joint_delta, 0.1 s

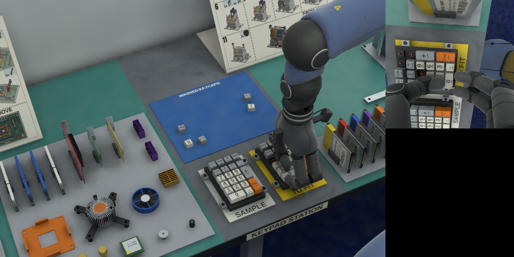R joints 105 21 -110 124 -71 4 4, 572 -7 887, 0 0 -100, -99 -12 0, 15, tips 0 -20 159, 15 18 161, -15 18 161. Torso joints 654. Camera -237 438 1964, 67 -19 -72, -31 -95 -3

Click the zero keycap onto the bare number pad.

R503500503501498505501504t500499500i500503500m500503500
